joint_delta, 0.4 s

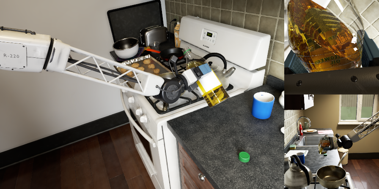R joints -2 13 28 84 -16 -37 -34, 1079 59 1147, 98 19 0, 13 -67 73, 78. Camera 635 -596 1556, 22 82 -52, 93 -35 -15

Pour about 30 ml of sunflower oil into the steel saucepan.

R457487519504599498263497
